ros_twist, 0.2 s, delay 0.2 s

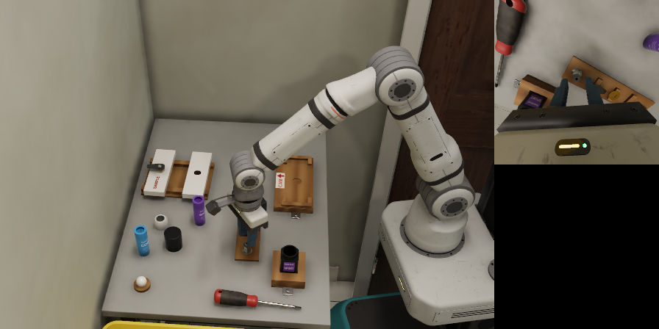R 547 6 66, 0 0 -100, 39 -92 0, 30. Camera 695 1016 1262, -11 -72 -68, -99 14 0

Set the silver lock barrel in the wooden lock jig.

twist: {linear: {x: 0.000, y: -0.001, z: -0.050}, angular: {x: 0.00, y: 0.00, z: 0.00}}
gripper: {position: 0.030}
